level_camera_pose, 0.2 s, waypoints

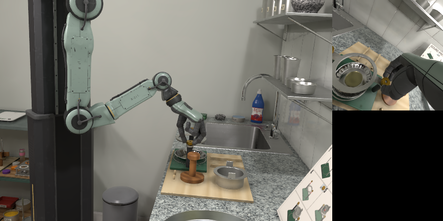R 116 416 1345, 0 100 3, 98 0 -19, 23, tips 20 35 148, 31 77 150, 8 77 149, -14 51 68. Base. Camera 1466, 1 22 98, 100 -5 0
R529604586500600503598500481023t500500500i500500500m500500500r500500500 B500500500

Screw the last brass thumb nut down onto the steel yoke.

R529604586500600502588501453008t502509498i499493498m500495498r500500499
